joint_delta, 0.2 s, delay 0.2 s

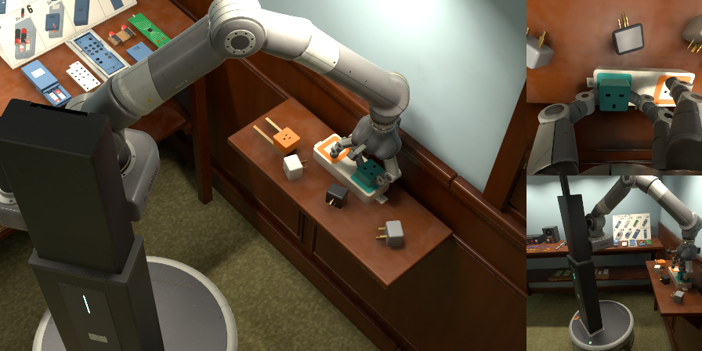R joints 67 46 -4 85 -10 60 -143, 287 -579 71, 2 3 -100, 59 81 4, 42, tips 0 -34 175, 30 94 176, 0 32 177, -30 95 176. Torso joints 766. Base. Camera -958 -581 1652, 59 13 -80, 22 -98 1

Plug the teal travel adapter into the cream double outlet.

R501515502496504488504485t500538483i500500500m500444469r500500500 B500500500
